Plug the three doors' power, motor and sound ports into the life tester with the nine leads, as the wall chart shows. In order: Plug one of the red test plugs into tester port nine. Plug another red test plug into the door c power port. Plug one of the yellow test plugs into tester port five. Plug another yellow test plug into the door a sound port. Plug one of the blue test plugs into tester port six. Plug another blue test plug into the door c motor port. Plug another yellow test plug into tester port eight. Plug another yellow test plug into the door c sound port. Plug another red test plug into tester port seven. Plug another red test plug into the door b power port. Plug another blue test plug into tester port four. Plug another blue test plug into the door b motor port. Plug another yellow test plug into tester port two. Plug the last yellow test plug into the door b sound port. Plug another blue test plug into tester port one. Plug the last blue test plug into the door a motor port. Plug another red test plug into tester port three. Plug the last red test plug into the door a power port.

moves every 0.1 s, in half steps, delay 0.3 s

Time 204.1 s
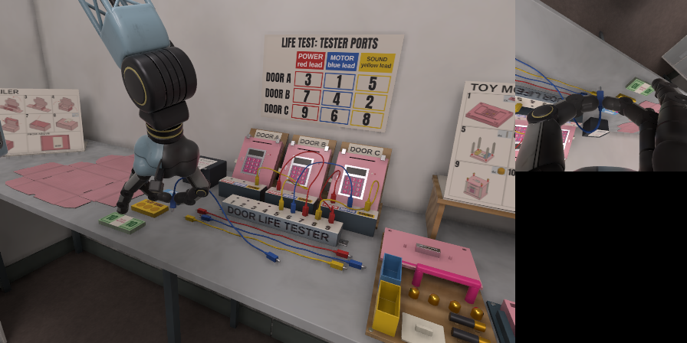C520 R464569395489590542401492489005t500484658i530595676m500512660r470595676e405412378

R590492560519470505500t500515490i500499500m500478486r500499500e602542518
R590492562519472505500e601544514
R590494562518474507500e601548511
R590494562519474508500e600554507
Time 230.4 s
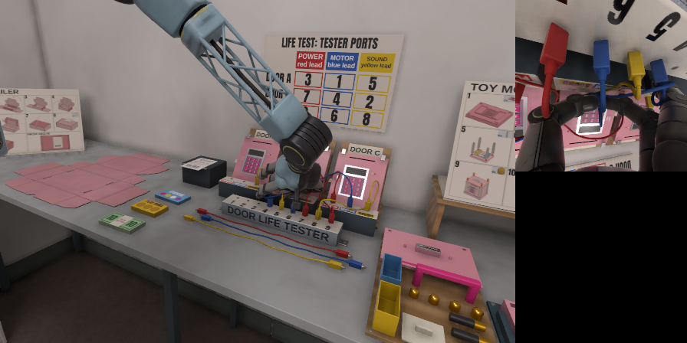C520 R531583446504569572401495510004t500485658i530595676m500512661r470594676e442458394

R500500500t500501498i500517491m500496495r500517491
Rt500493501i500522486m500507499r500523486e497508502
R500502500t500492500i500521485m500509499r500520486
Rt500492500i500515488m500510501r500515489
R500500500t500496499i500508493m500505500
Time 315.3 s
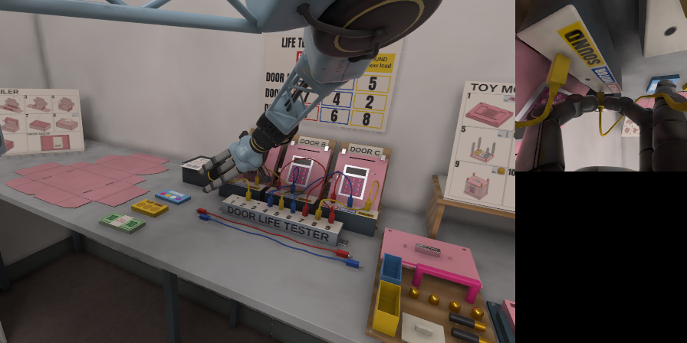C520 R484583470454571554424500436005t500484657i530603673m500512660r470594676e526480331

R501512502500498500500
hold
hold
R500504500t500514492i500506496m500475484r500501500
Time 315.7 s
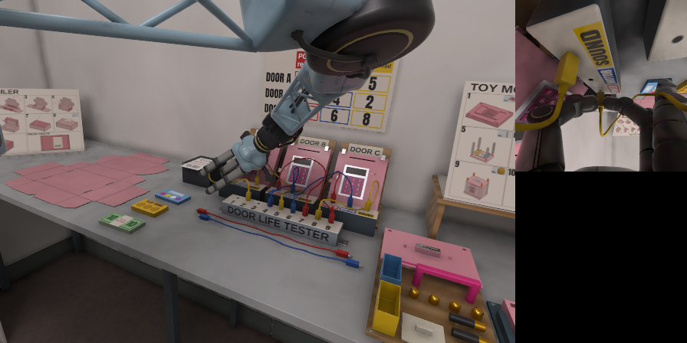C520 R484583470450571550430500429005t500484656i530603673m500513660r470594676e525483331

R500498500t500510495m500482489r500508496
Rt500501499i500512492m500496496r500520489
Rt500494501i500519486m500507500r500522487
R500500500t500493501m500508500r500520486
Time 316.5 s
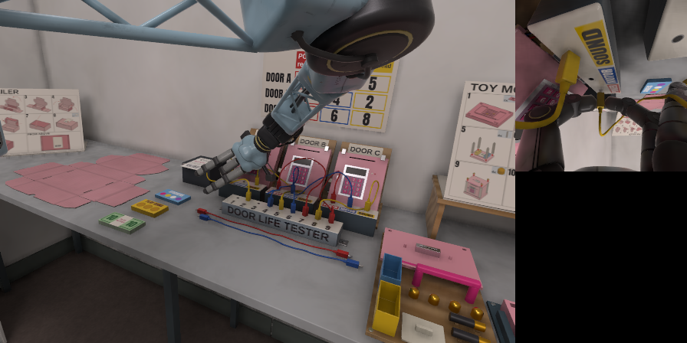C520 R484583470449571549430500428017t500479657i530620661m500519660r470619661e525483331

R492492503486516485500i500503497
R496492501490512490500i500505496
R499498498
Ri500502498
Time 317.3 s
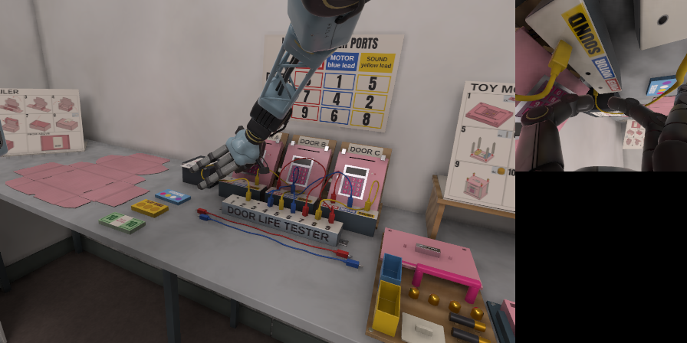C520 R483582471461579547423500436021t500477657i530625657m500521660r470625657e520467339

R500502500t500505500m500495500
hold
Rt500504500m500495500
Rt500503500m500495500
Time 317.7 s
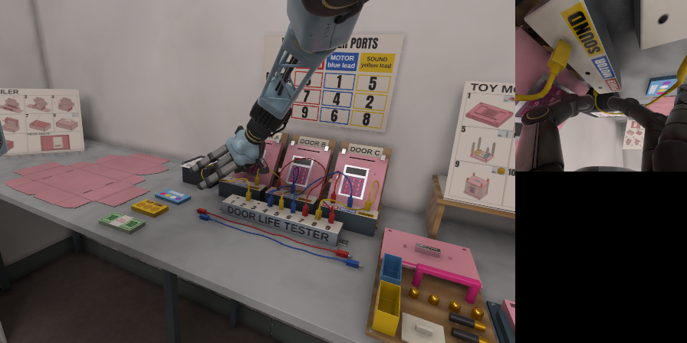C520 R483582471461579547423500436017t500479657i530625657m500519660r470625657e520467339

Rt500503500m500495500
Rt500503500m500495500
Rt500504500m500495500
Rt500504500m500495500
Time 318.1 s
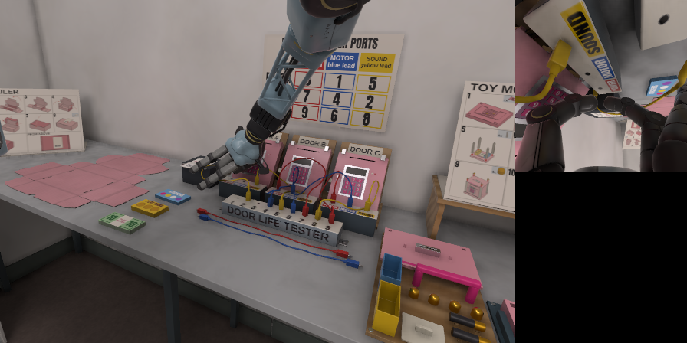C520 R483582471461579547423500436007t500483658i530625657m500513660r470625657e520468339

Rt500504500
Rt500504500
Rt500502500m500499500
R499498498t500501499m500497498
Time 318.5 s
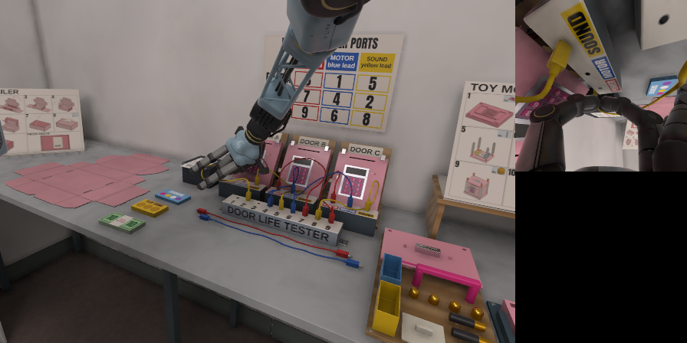C520 R483582471461579547423500436000t500487658i530625657m500508660r470625657e520468339

R499490498499500498500t500495499m500503499
R500478497496500495500t500486500m500514500
R499464496491502492500t500482500m500521500
R496454495487506490500t500484500m500519500
R491456494486514491500t500490500m500511500
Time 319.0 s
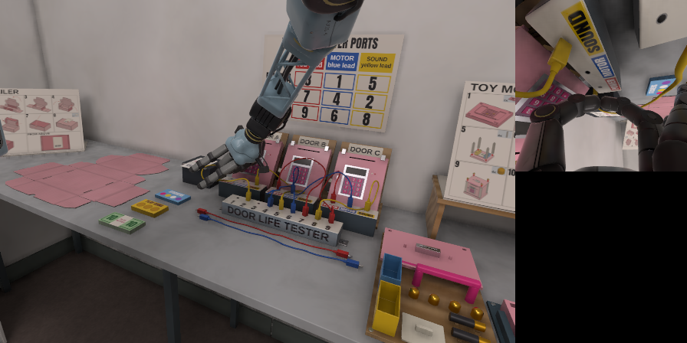C520 R483580471462580546423500436005t500483658i530625657m500512660r470625657e519464339

R485462494485520494500
R481472495484526495500
R479476496484532495500t500499500
R478478497485534496500
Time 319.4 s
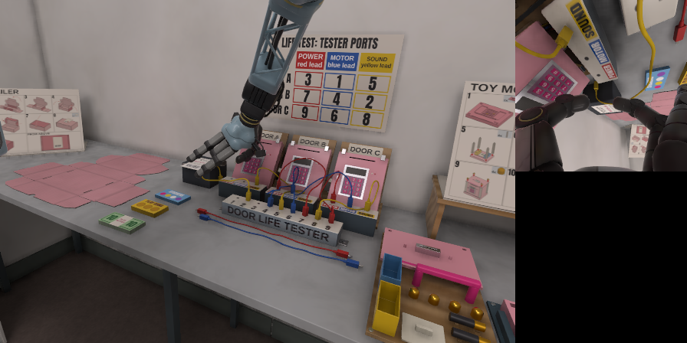C520 R482572469470586541417499444038t500468658i530625657m500530660r470625657e511446344

R478476497486534498500
R479478496484534499500
R479480499484534499500e417442536
R479484499486534501500
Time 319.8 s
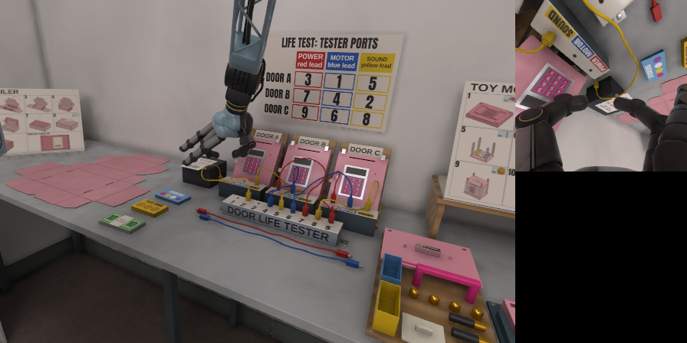C520 R478567469482591538406495466040t500467658i530625657m500530660r470625657e496430353

R478488497487536502500
R480492497488536504500
R479494499489534506500
R480496500491532504500
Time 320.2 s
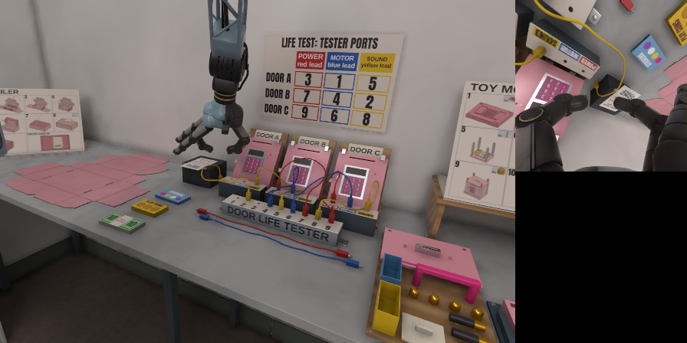C520 R473564468490594532401492492040t500467658i530625657m500530660r470625657e481420359

R483496500492530506500
R486496501494522505500
R493500498497514502500
R496500498498506501500
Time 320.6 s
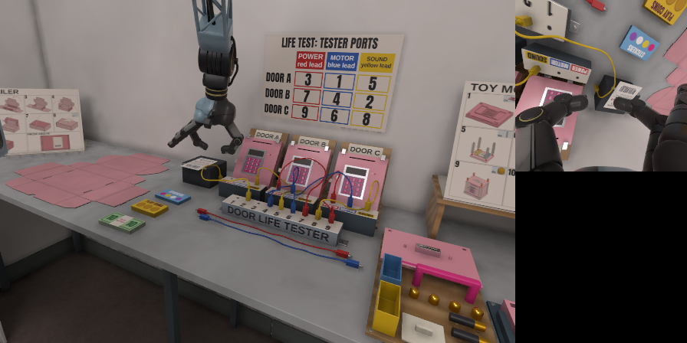C520 R469562468493596528402487518040t500467658i530625657m500530660r470625657e472416363

hold
hold
hold
hold
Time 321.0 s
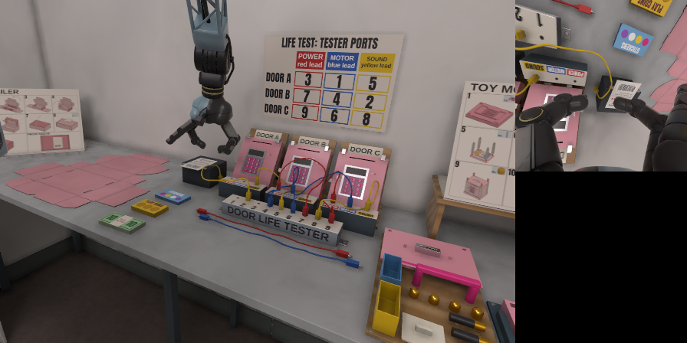C520 R468562468493596527404486524040t500467658i530625657m500530660r470625657e469416364

R494508499497496500500t500504500m500496500
R488518501496488501500t500506500m500495500
R481532505491480502500m500495500
R478540507488474501500t500504500m500495500
R472546506487472502500
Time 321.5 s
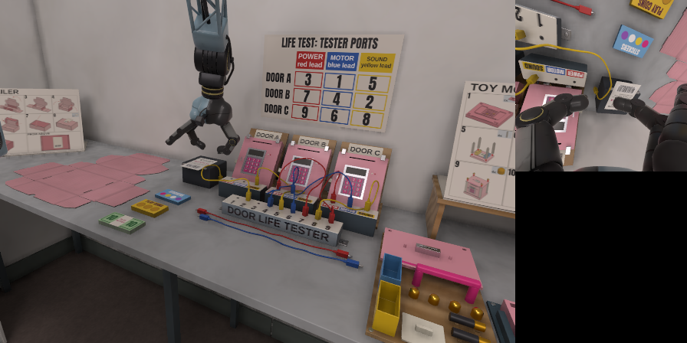C520 R467564468492597525403487520034t500470658i530625657m500527660r470625657e470418365

R474546505488474501500t500502500
R479542506490480500500t500500499i500499501m500497499
R486538505494486499500t500503498i500495504m500492496r500497503
R492534506497494500500t500501500i500500499m500501500r500500499
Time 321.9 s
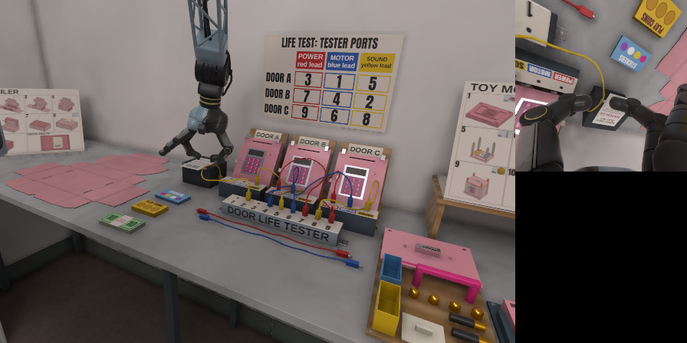C520 R461574469487598514401486502026t500474658i530625657m500523660r470625657e473429371

R497530502i500502499m500503501r500500499
R498520501m500504502r500502498
R498514501
hold
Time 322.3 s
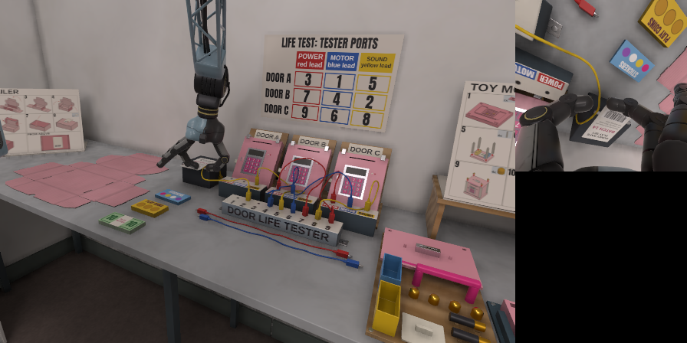C520 R460581470486599509401487497023t500475657i530623658m500521659r470623658e472437375

R500502500
hold
hold
Rt500504500m500497500
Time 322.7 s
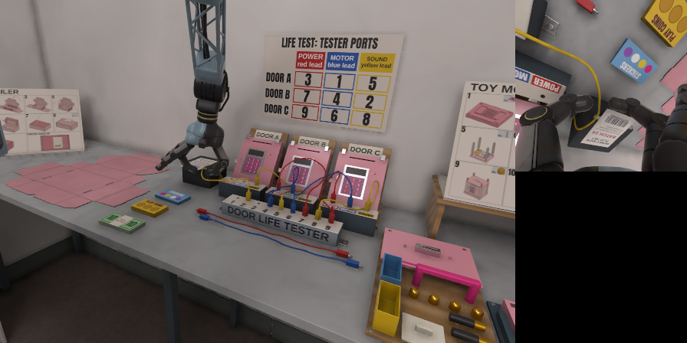C520 R459583470486599510401487497024t500475658i530625657m500522660r470625657e472438376

Rt500506500m500495500
hold
Rt500504500m500495500
Rt500503500m500495500
Rt500503500m500495500
Rt500504500m500495500
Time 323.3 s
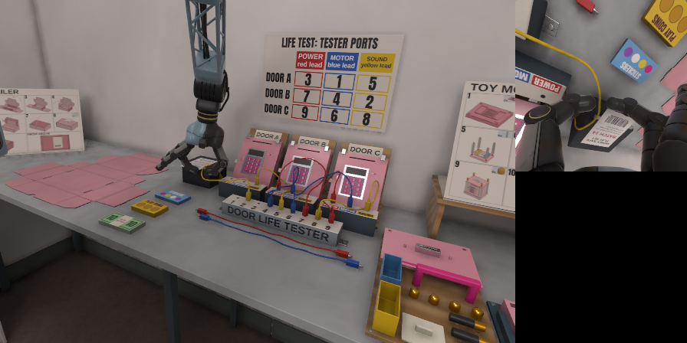C520 R459583470486599510401487497014t500480658i530625657m500517660r470625657e472438376

Rt500504500m500495500
Rt500504500m500495500
Rt500504499m500495500
Rt500505499m500495500
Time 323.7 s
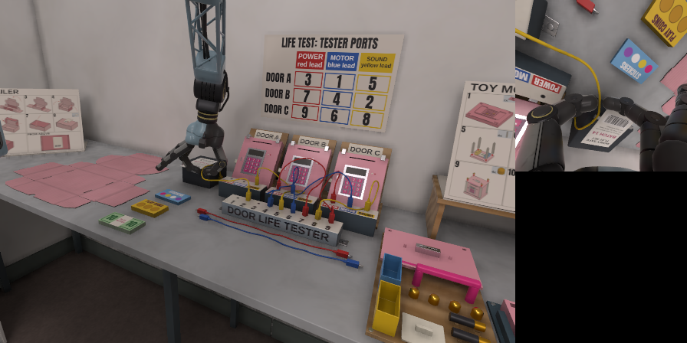C520 R459583470486599510401487497004t500484658i530625657m500511660r470625657e472438376

Rt500505499m500495500
Rt500501499m500498499
Rt500507495i500496503m500489493r500496503
Rt500513491i500493506m500480486r500493506
